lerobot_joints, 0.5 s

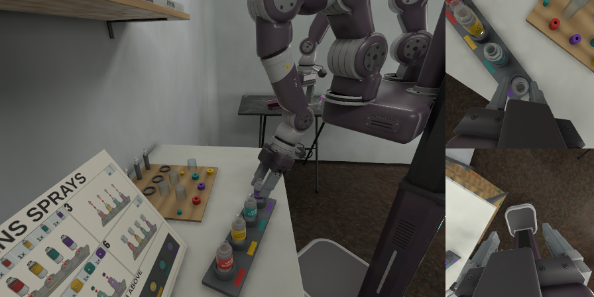R joints -29 18 27 111 0 25 29, 349 -28 1019, 0 0 -100, 0 -100 0, 94. L joints 70 29 57 121 0 -52 0, 144 423 889, 14 41 -90, 94 -34 0, 44. Torso joints 810. Base. Camera -230 824 1284, 73 -53 -44, -60 -80 -3
{"right_j1.pos": -29.0, "right_j2.pos": 17.6, "right_j3.pos": 26.8, "right_j4.pos": 110.6, "right_j5.pos": 0.0, "right_j6.pos": 25.1, "right_j7.pos": 29.0, "right_grip.pos": 100, "left_j1.pos": 70.2, "left_j2.pos": 28.9, "left_j3.pos": 56.7, "left_j4.pos": 120.6, "left_j5.pos": 0.2, "left_j6.pos": -52.0, "left_j7.pos": -0.2, "left_grip.pos": 47, "t1.pos": 809.6, "forward.pos": 0.0, "left.pos": 0.0, "turn_left.pos": 0.0}

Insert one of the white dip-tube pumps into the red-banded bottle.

{"right_j1.pos": -28.9, "right_j2.pos": 17.7, "right_j3.pos": 26.8, "right_j4.pos": 110.6, "right_j5.pos": 0.0, "right_j6.pos": 25.1, "right_j7.pos": 29.0, "right_grip.pos": 100, "left_j1.pos": 68.6, "left_j2.pos": 17.4, "left_j3.pos": 47.2, "left_j4.pos": 130.1, "left_j5.pos": 0.4, "left_j6.pos": -40.4, "left_j7.pos": -0.2, "left_grip.pos": 47, "t1.pos": 809.7, "forward.pos": 0.0, "left.pos": 0.1, "turn_left.pos": 0.0}
